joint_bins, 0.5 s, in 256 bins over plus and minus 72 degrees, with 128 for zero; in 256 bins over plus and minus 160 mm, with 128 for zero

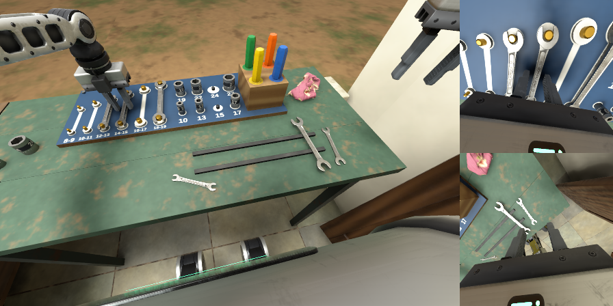R joints 107 85 -79 111 -78 115 -121, 330 -408 215, 0 0 -100, -51 -86 0, 43. L joints 95 22 -113 47 108 -78 22, 601 223 33, 0 0 -100, 0 -100 0, 29. Torso joints 326. Base. Head -12 55. Camera 110 -15 388, 56 -12 -82, -21 -98 0

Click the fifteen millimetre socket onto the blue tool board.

128 128 128 128 128 128 128 101 134 137 130 139 126 125 125 67 128 128 128 128 128 128
